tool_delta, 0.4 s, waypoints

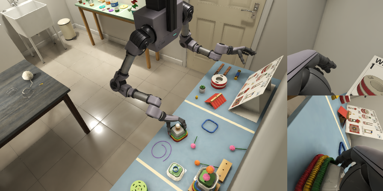R 83 1110 698, 32 78 -54, 88 -4 46, 95, tips 14 -12 123, 25 100 124, 5 96 125, -15 89 122, -37 89 109. L 672 959 1183, 59 51 -62, -79 22 -57, 96, tips 15 12 123, 26 -105 124, 5 -106 125, -16 -106 122, -40 -102 103. Base. Camera 1151, -9 73 68, 99 13 0

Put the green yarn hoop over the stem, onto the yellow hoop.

R500500500499500499501t500497500i500503500m500502500r500502500l500503500 L501500500 B500500500
